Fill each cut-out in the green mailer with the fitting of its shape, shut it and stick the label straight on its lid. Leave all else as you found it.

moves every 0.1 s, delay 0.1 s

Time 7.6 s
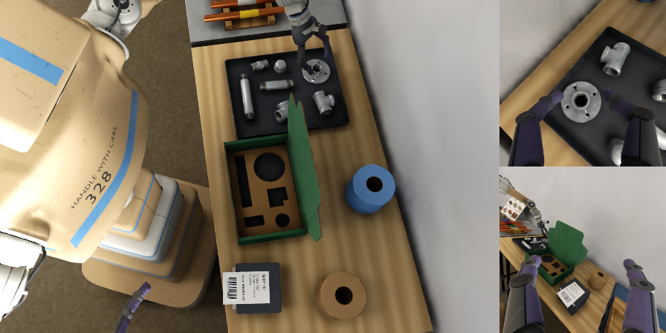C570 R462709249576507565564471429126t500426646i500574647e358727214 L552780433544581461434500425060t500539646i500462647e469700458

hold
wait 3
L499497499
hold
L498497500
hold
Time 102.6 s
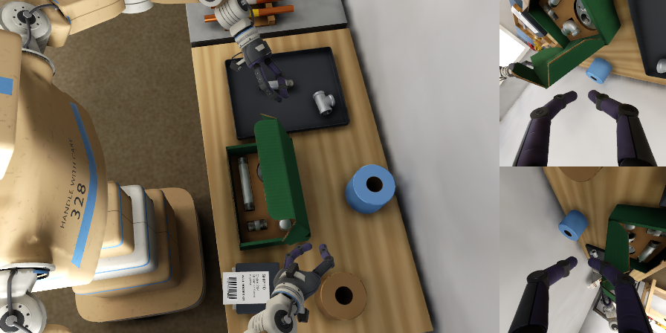C570 R535739286543559568413547514016t500484646i500516647e461703205 L518744383553541426548558566017t500517646i500484647e424714439

R481504495502505506500 L462509492516504487500t500518500i500482500
R481504495503506508500 L459510490527507477500
R479506494503509512500 L461510487534510473500
R477508494504512516500e494499493 L466510485537512474500
R477509495505514517500e495498494 L472511481539514476500
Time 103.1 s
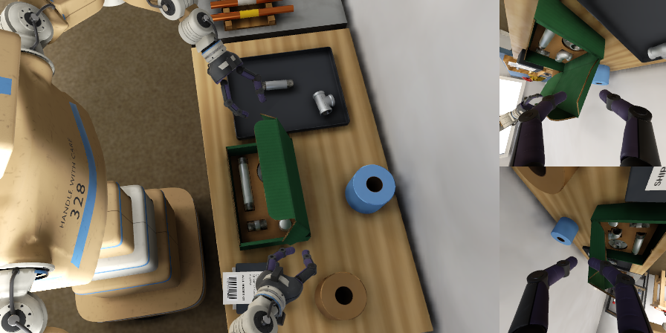C570 R524743283542564565409529530016t500484646i500516647e457704199 L499750378561553441569500572052t500535646i500466647e408716447

R477509497505515518500 L476513477540515478500
R477511498505516518500 L483513472541515481500
R477512501505516518500 L489513469541516483500
R478514504504516517500 L496512467542517485500
R481514507504516517500 L501512467542518488500
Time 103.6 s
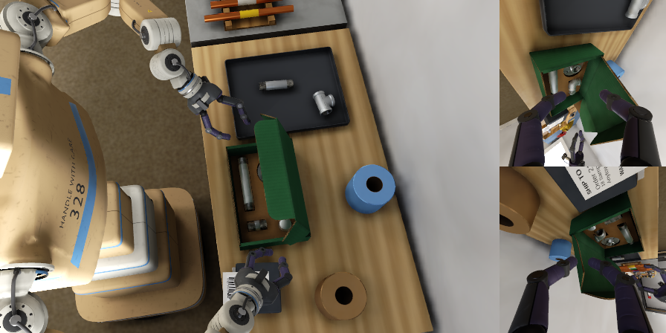C570 R513750283538571559418497557016t500484646i500516647e455705198 L491758364568565467573435523052t500535646i500466647e420721438

R483516511504517517500 L505513466543519491500e565492441
R485516513504517516500 L507513466542519493500e569471430
R487516515504517515500 L508512467542520495500e566448420
R489516515503517515500 L510513472542519498500e552437414
R491515517503517514500 L514516482543518500500e530450418
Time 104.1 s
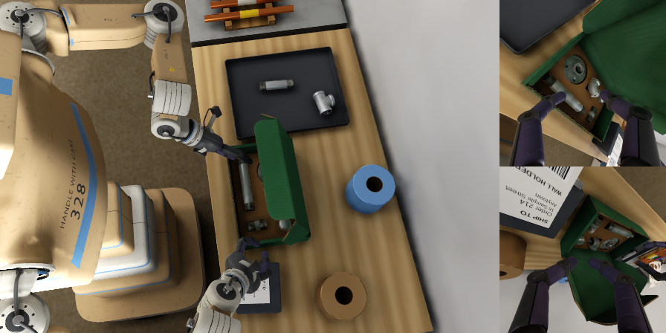C570 R506759290534578553445471578016t500484646i500516647e459710205 L495766347570571494557439445052t500535646i500466647e452703401

R492515518503516513500 L517521489543519503500
R493513517502512510500 L521525497541520506500
R495510515501507506500 L523528504537518508500
R495509513500504504500 L521526507525513506500
R496508510500503502500 L516521506511506504500
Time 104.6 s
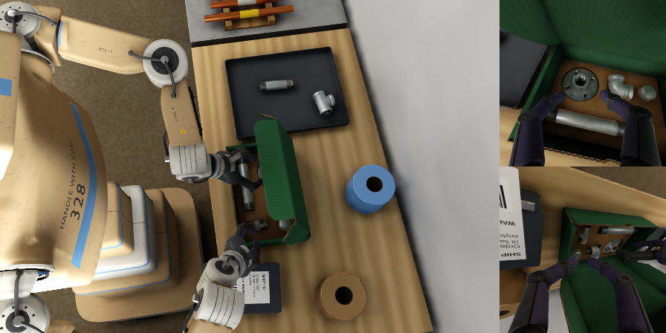C570 R503767298531581549466461586016t500484646i500516647e463715214 L508779346567570523534498406052t500535646i500466647e454699374

R497504507500502501500 L509512504503502502500
hold
hold
hold
hold
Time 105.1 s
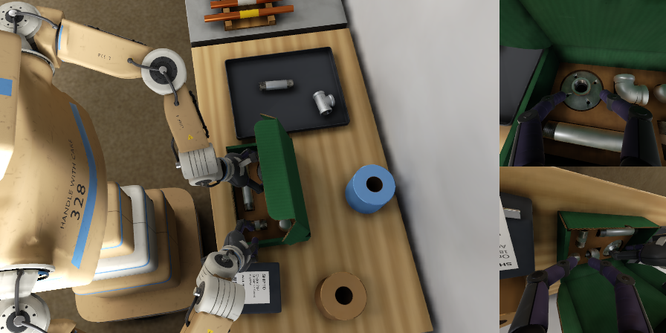C570 R502768299531582549468460586016t500484646i500516647e463716215 L510782347566571524532501405052t500535646i500466647e453701373

L498500501
R499499501
hold
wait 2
R497505501 L502502503
R496511501 L506506505
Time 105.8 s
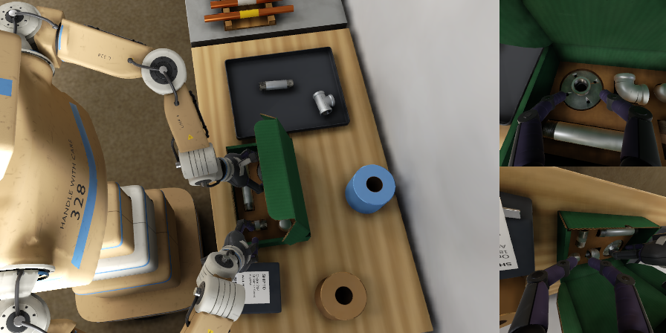C570 R502769300531581549468460586016t500484646i500516647e463716215 L511783347566571523532501405052t500535646i500466647e453701373

R497510500 L507508505e499509505
R498507500 L507508505e499509507
R498506501 L507508506e499507505
R498505501 L506506505
L503503502
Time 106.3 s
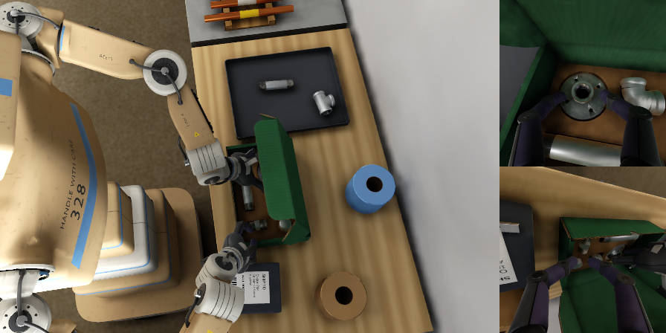C570 R502774300531581549468460586013t500486645i500516647e461719215 L515788350566571523532501405052t500535646i500466647e452705375

R498502500t500497501 L500500501
Rt500495502
R498501501
Rt500493502
hold
Rt500492503
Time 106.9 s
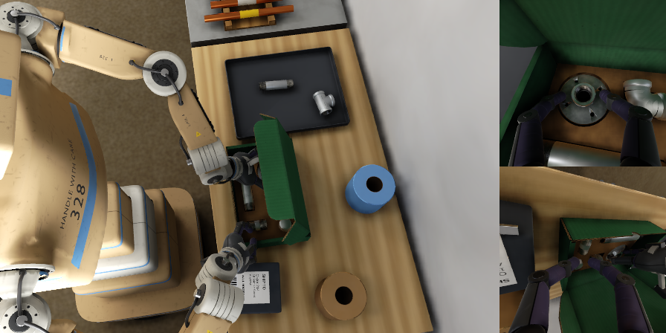C570 R502774300531581549468460586013t500486645i500516647e461719215 L516789350566571523532501405052t500535646i500466647e452705375

Rt500492503 L499498502
hold
Rt500491503 L499499502
hold
Rt500490503
Lt500495500i500505500
Rt500489504
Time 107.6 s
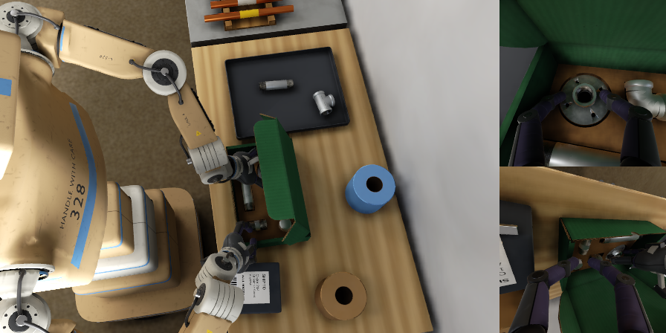C570 R502774300531581549468460586013t500486645i500516647e461719215 L516789351566571523532501405052t500535646i500466647e452705375

Lt500495500i500505500
Rt500489504 Lt500495500i500505500
Rt500489503 Lt500494500i500505500
Lt500494500i500505500
Rt500488503 Lt500500499i500505500
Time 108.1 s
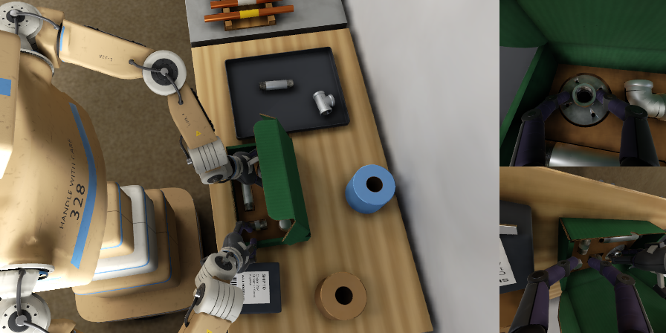C570 R502774300531581549468460586014t500485646i500516647e461719215 L516789351566571523532501405037t500527646i500473647e452705375

Li500505500
Li500505500
Rt500487504 Lt500498500i500503499
Lt500490498i500511496
Lt500484496i500519493
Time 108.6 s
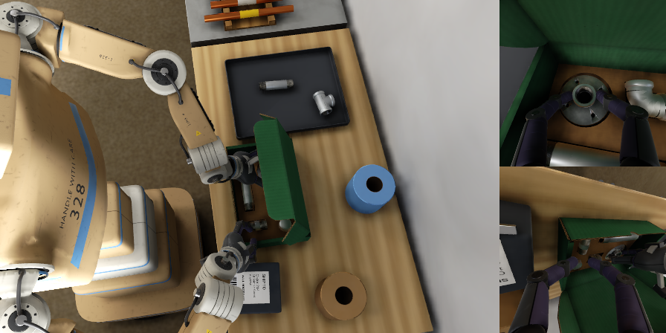C570 R501774300531581549468460586015t500484646i500516647e461719215 L516789351566571523532501405033t500527646i500478646e452705375

Lt500482494i500523491
Rt500487503 Li500524491
hold
hold
Lt500483495
L499498500
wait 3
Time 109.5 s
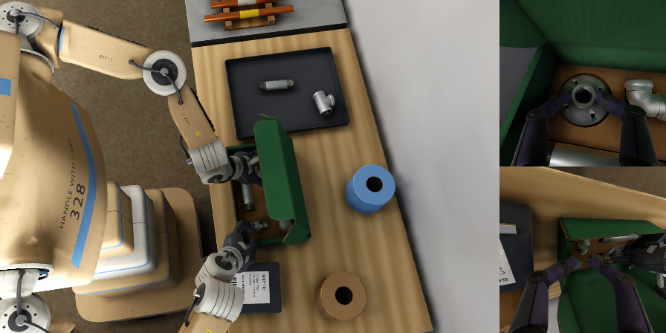C570 R502774300531581549468460586015t500484646i500516647e461719215 L516789351566571523532501405030t500525646i500478646e452705375

hold
L499498500
Rt500488503
L499498499
Rt500489503 L499498499
L499498499
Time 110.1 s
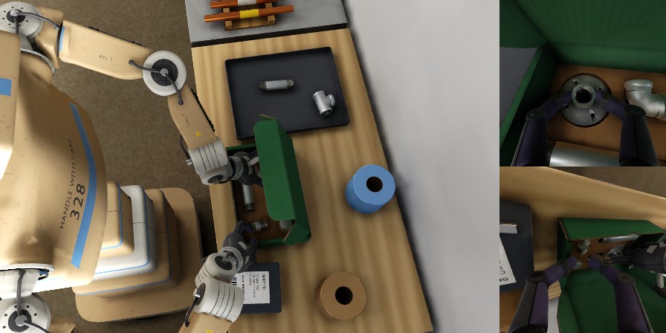C570 R502774300531581549468460586016t500483646i500516647e461719215 L516789350566571523532501405030t500525646i500478646e452705375

hold
Rt500490503
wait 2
Rt500491503
L499498500
L499498499
Rt500491503 L499499498
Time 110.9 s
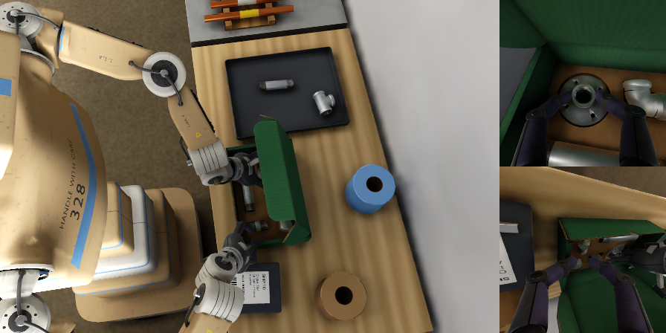C570 R502774300531581549468460586016t500483646i500516647e461719215 L516789350566571523532501405030t500525646i500478646e452706374

Rt500492503
hold
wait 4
Rt500492502 L499498499
hold
hold
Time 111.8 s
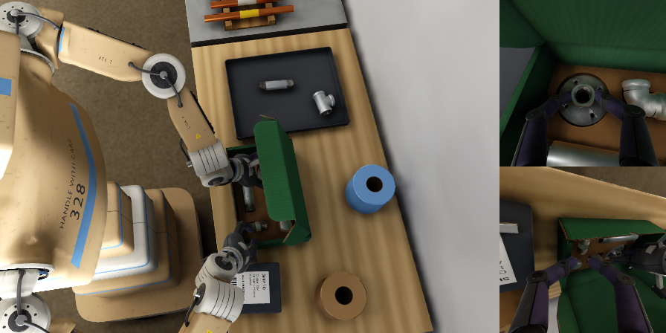C570 R502774300531581549468460586015t500484646i500516647e461719215 L516789349566571524532501405030t500525646i500477647e452706373

hold
hold
L499498499
Rt500493503 L499498498
Le499504503
L499498498
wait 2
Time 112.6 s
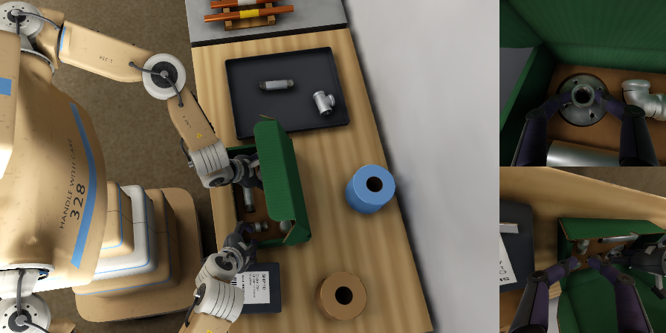C570 R502774300531581549468460586015t500484646i500516647e461719215 L516789348566571524532501405030t500524646i500477647e452707374

hold
Rt500492502 L498499500
L498499501
L498498502
L498498503
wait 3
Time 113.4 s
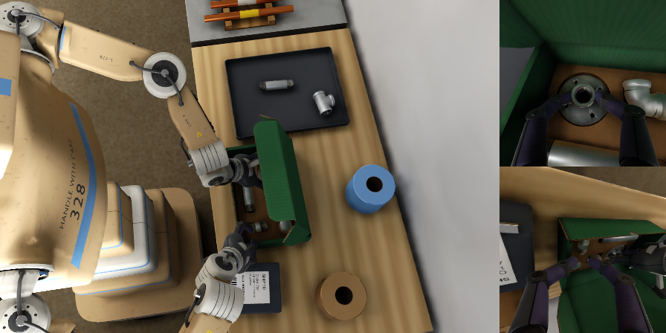C570 R502774300531581549468460586015t500484646i500516647e461719215 L516789349566571523532501405031t500525646i500477647e452707375

Lt500492498i500513496
Lt500501500i500501500
Lt500502500i500498500
Lt500504500i500496500
Lt500508500i500489500
Lt500508500
Lt500504500i500494500
hold
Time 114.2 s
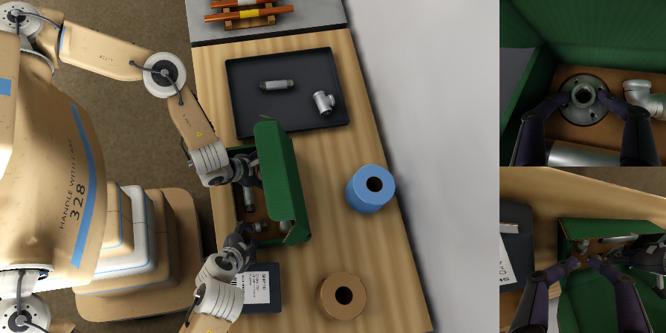C570 R502774300531581549468460586015t500484646i500516647e461719215 L516789349566571523532501405050t500534646i500468647e452707375

Lt500499500
hold
Le499506506
Le497514513
Le495519516
L499499501e494521516
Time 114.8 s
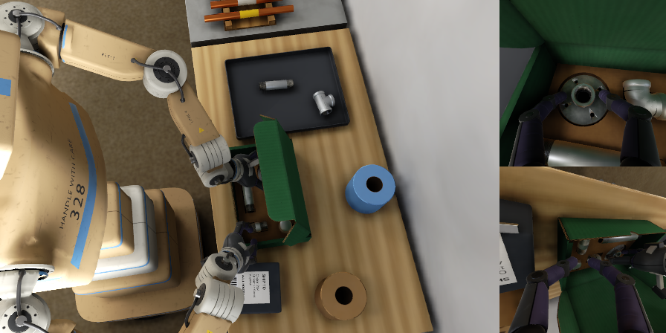C570 R502774300531581549468460586015t500484646i500516647e461719215 L516789349566571523532501405050t500534646i500467647e451712379

Le493521516
Le491521515
Le488525517
L498498503e488522515
L495494500e493512509
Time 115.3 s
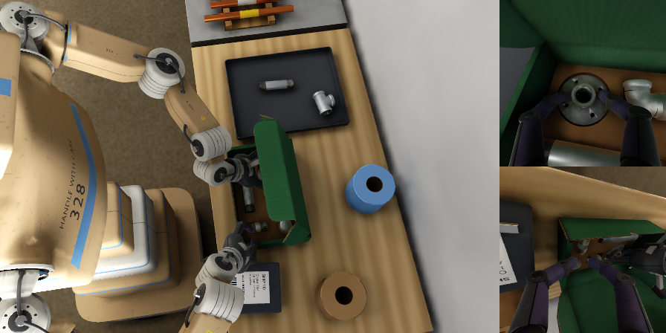C570 R502774300531581549468460586015t500484646i500516647e461719215 L516788349566571523532501405050t500534646i500467647e446723386

L491491499
Rt500493503 L489489497
L488489497
L484488497
L478487497
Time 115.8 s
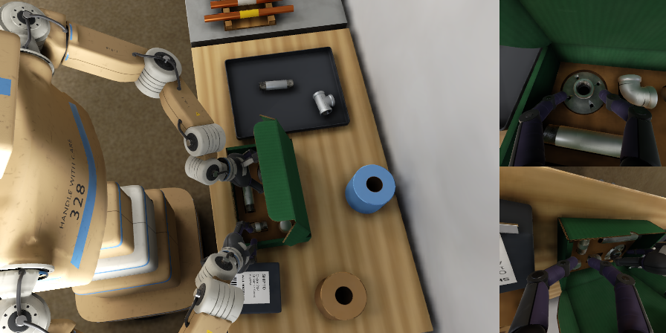C570 R502774299531581549468460586015t500484646i500516647e461719215 L510784347566571523532501405050t500534646i500467647e443727388

R498499500 L467483495
R498495500 L459480493500500500500
R498487501 L456479493
R498478500t500495501 L457479495
R499473501t500501499 L463482496e467524486
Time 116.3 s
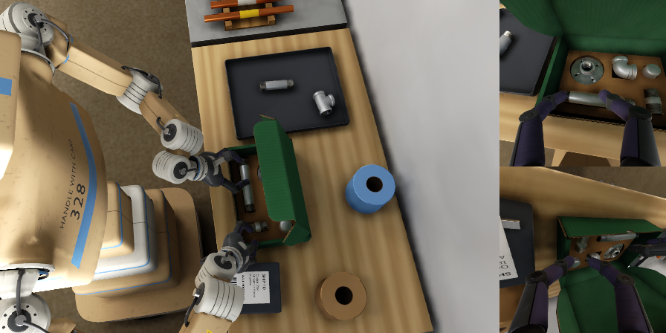C570 R501769299531581549468460586022t500477648i500516647e462716215 L490774344566571522531500405050t500534646i500467647e424746382

R499475501t500505498 L473488497
R499484501t500505498 L485494499
Rt500504499
hold
R499499501
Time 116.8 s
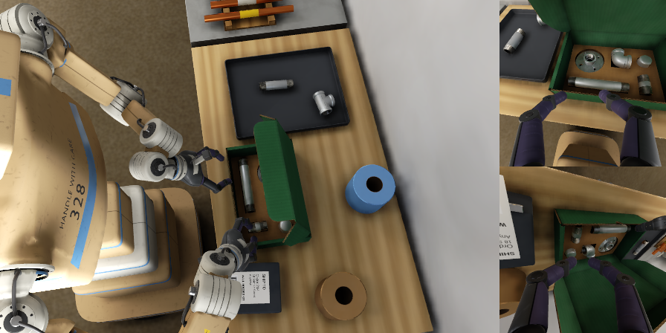C570 R501763299531582549468460586016t500483646i500516647e464713215 L483771343566571523532501405050t500534646i500467647e419749380

R499498501500499499500t500495500i500506500 L499498501499499499500t500494500i500507500
R502497499500497497500t500494500 L501495505492496497500t500498499i500503499
R504495496501495496500 L504493510484492495500t500492498i500511497
R505494495502494495500 L505493513473487493500t500495500i500506500
R505494495502493494500 L505493513465483492500t500496501
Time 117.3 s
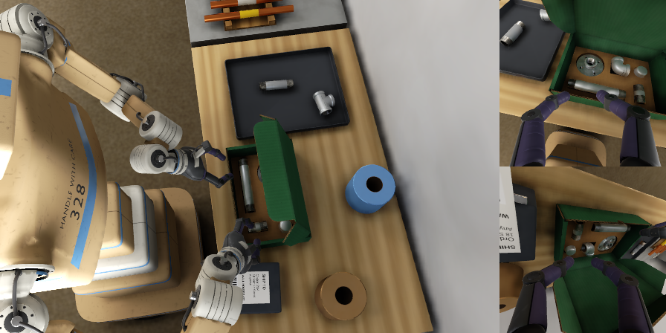C570 R503761298532579552461461583027t500478646i500522647e463713212 L485769346569571514542477412034t500527645i500476645e417750387

R505494495502491491500 L504492512461482492500t500497501i500502501
R506494493502489488500 L505492512459482494500t500498500i500503500
R507493492502487486500 L505492512457482497500t500491497i500513496
R507493493503487486500 L505492511458483499500t500496499i500506499
R507494493503487485500 L504494512458483502500t500500501i500498501e508458570
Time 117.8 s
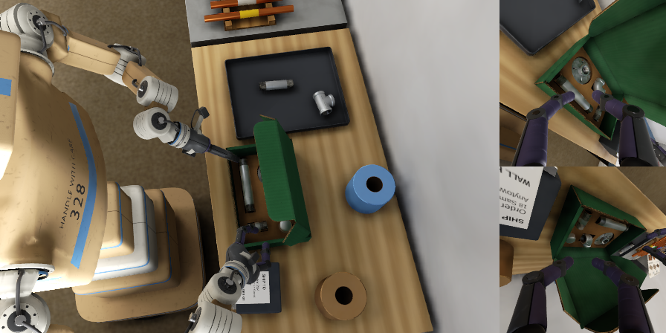C570 R507758294536570562437469571028t500477646i500522647e456714204 L488765351575565486559425469018t500519644i500484645e419743414

R508493492502487484500 L505495514456484505500e487471555
R507493493502488484500 L505493512457486507500t500502501e473490534
R507493493503488484500 L505492513457486508500e471496523
R507494492502489484500 L506493513457487511500
R507494492502491484500 L506493512458488513500
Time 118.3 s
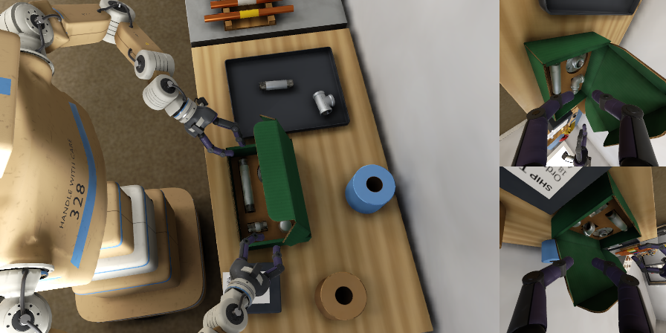C570 R512755290539556573416488553028t500477646i500522647e449714197 L491762357573554459568443546027t500522646i500478647e408735434

R507493493502491484500 L505493511459490515500
R506494493502491485500 L506492513461491516500
R506494495501494489500 L512486522470494513500
R505495495501497493500 L517480530480497509500
R505494495501498495500 L517480530490499505500
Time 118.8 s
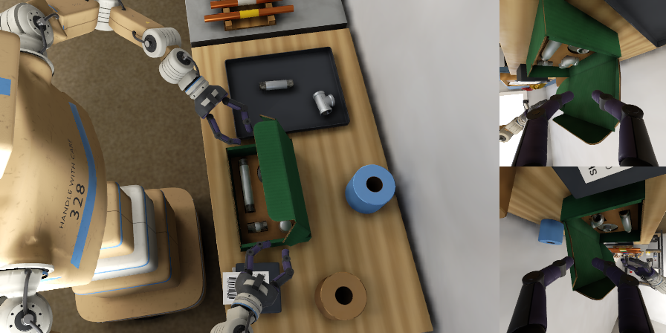C570 R516752287541545579410507542028t500477646i500522647e446714194 L497755367569541440566498575027t500522646i500478647e403730441

R505495495500498496500 L512484522
R503496496500499497500 L506490512
L502496504
L499498500
hold
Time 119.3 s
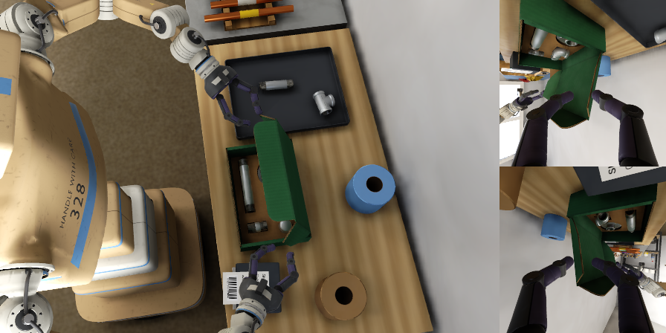C570 R518751286541543580409511540028t500477646i500522647e446714194 L501751373568540439566501575027t500522646i500478647e404726443

hold
hold
L499500499
hold
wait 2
R505503508t500506500i500495500 L506501499501501499500t500495500i500505500
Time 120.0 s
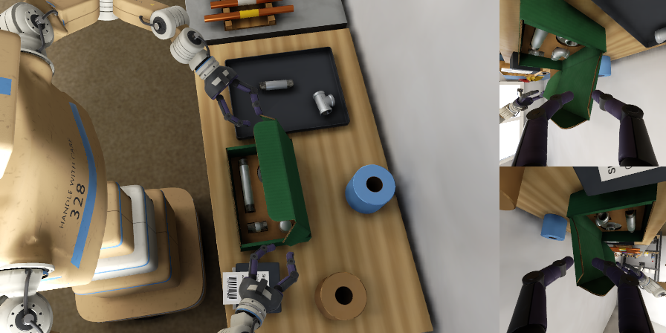C570 R518751286541543580409511541028t500477646i500522647e446714194 L501752373568540439566501575027t500522646i500478647e404726443

R512508516501501501500 L513504498503503498500
R514510519t500506500i500495500 L517506498504504498500t500495500i500506500
R512509516501502501500t500506500i500495500 L517506498504503498500t500495500i500506500
R506504510t500506500i500495500 L514505498503503498500t500495500i500506500
Rt500506500i500495500 L511503499503503498500t500495500i500506500
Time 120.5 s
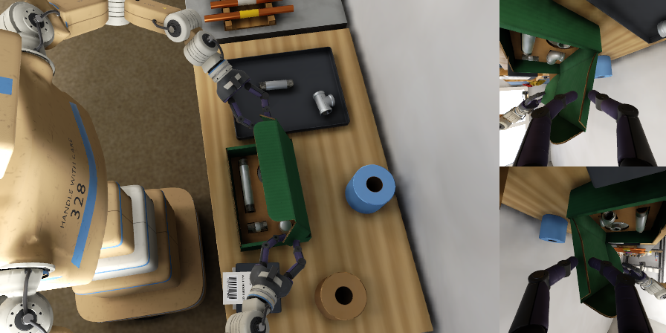C570 R524756293542543580410509542011t500487646i500515647e451719202 L510755372566542437571494571012t500515646i500486647e412727439

Rt500506500i500494500 L507501499t500495500i500506500
Rt500506500i500494500 Lt500495500i500506500
R499499500t500501500i500494500 Lt500495500i500506500
Rt500499499i500497499 L498498500t500495500i500505500
R497499502502503503500t500507496i500491495 L497499498497497502500t500496498i500507497
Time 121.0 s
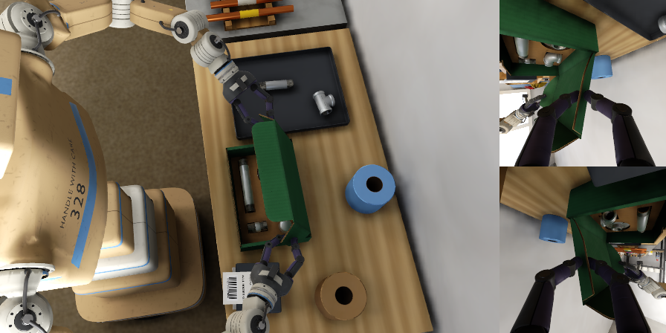C570 R524756293542543580410509543001t500491647i500509647e451719202 L512756372565542437572493569000t500509647i500492648e414727438

R496499504504506505500t500515493i500483491 L497500495494493504500t500491495i500516492
R494499505506508507500t500519491i500478488 L497499494493492505500t500485491i500524486
R494499506506509508500 L497499494493492505500t500484491i500523486
R494499507505509508500 L497499493493491506500t500484492i500524486
R494499507505508508500t500516492 L497499493492491507500
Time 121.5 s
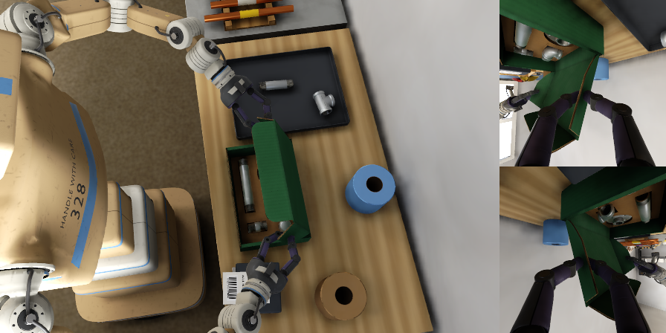C570 R523756296548541577417493556000t500493645i500508646e449722202 L511756369570541442561507579000t500508645i500494647e412731436

R495499506505508508500 L497499493492492507500
R495499506505508509500 L497499493493492506500
R495500507505508509500 L498499493493492506500
R494500507505508509500 L498499493492492506500
R494500507505508508500i500476487 L497500493492492506500
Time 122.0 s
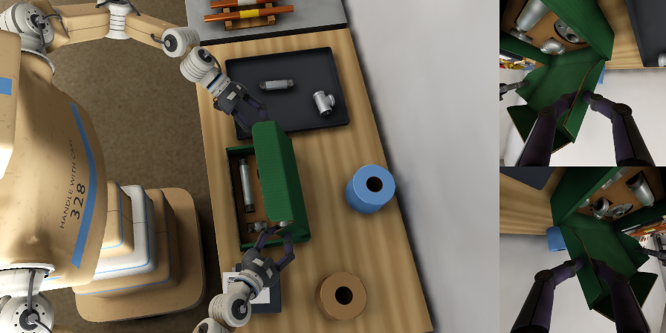C570 R521757298554543573429476567000t500494645i500509647e448725203 L510757366574542448546525585000t500507645i500493647e411734433

R494501507506509508500 L497500493492492506500
R493502507506509508500 L496502493492492505500
R492504507506508507500e498506504 L495504492492492504500
R488511505506506504500e492510502 L490511493494493502500
R483518503505504501500 L485518493496495499500
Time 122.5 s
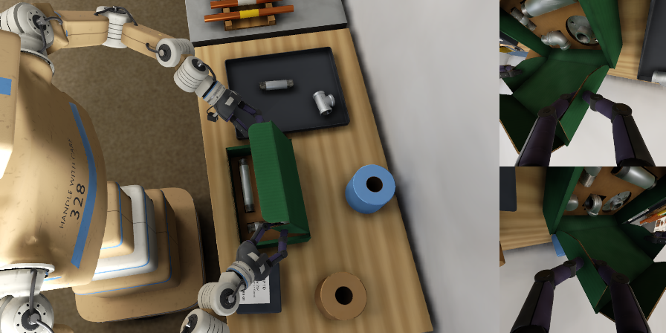C570 R518759300561541568444462574000t500494645i500509647e445729205 L508759364579541454530539587000t500507645i500492647e407740429

R482523502503501498500t500514494i500475486 L483524494499499496500
R484526501501499495500 L485527496501501494500
R486528500500498493500 L486528498503502494500
R489524499499497494500 L489525498503502495500t500486494i500526485
R493516500499497497500 L493517498502502498500
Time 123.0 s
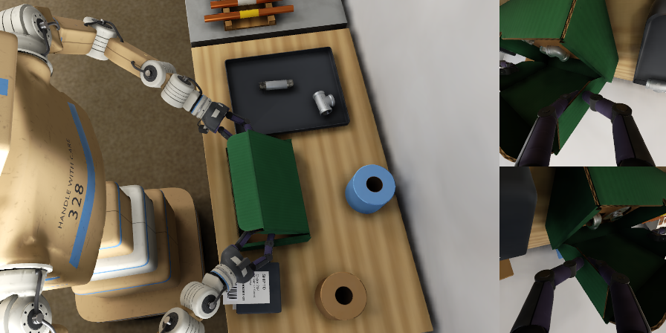C570 R511769299566534567442467574000t500494645i500509647e435737205 L502769363584532456533533588000t500507645i500492647e396746425

R496511500t500516492i500476487 L496512498501502501500
hold
hold
hold
hold
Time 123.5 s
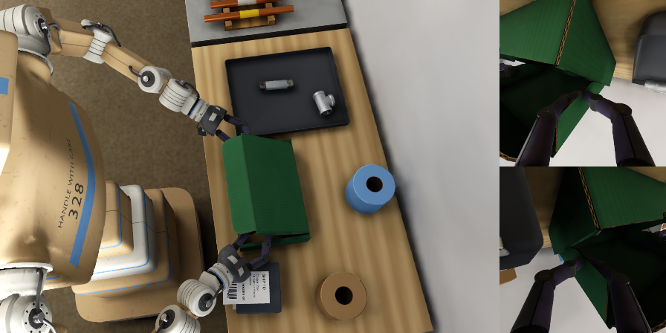C570 R511772299567536565444468576000t500494645i500509647e434738206 L501772363584532457533531589000t500507645i500492647e395747424

R499502500t500510496i500485493
Rt500502499i500497499
Rt500498500i500502500
Rt500496500i500503500
Rt500493500i500506499
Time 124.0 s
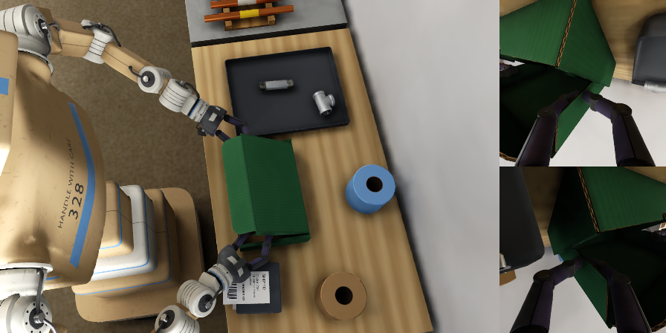C570 R511772300567534566442467575004t500491645i500511647e434738206 L501772363584532457533531589000t500507645i500492647e395747424

Rt500492500i500506499
Rt500492501
Ri500502500
Rt500497500
Rt500499500i500499500
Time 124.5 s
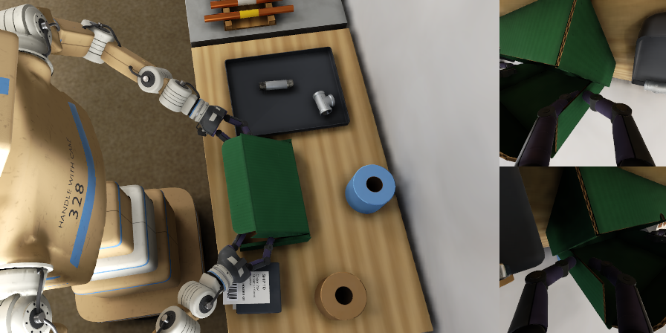C570 R510772300566534567442467574019t500481646i500517646e434738206 L501772363584532457533531589000t500507645i500492647e395747424

R496500498
R486500496t500501500
R474500495t500502500 Lt500487494i500527484
R467500494t500503500
R469498488500498501500t500504500
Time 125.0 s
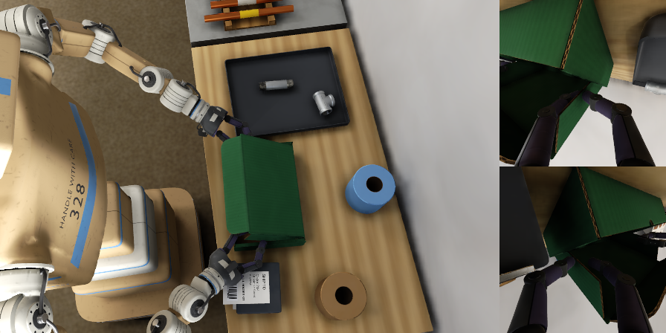C570 R501773298565534568440468573019t500480646i500516646e429737201 L501772362584533456534532588000t500507645i500493647e395747425

R480493474498497505500t500504500
R497488466495494509500
R521482470494492512500
R540479480492491514500
R551479496492492514500
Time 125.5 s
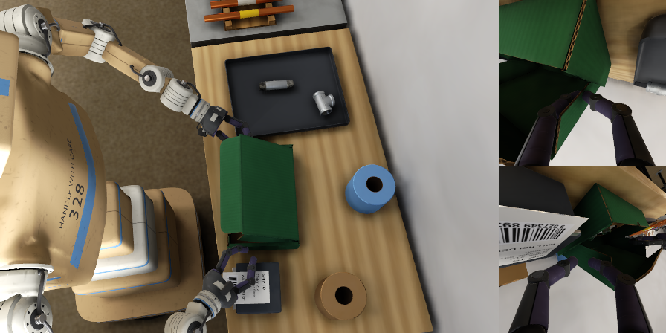C570 R505767285550549571438463569015t500484646i500516646e436721191 L501772362583533456534532588000t500507645i500493647e395746425

R554479511492493514500
R551479522492493514500
R538480532492492514500
R516484545491491514500
R499488552491492513500
